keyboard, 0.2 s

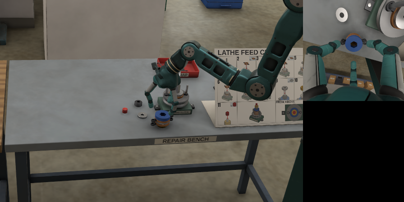R 141 994 1576, 1 100 0, 100 -1 2, 76, tips 0 -46 153, 40 23 153, -40 23 153. Base. Camera 1087, 5 53 85, 100 -9 0

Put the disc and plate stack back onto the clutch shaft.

> f11 w1 q1
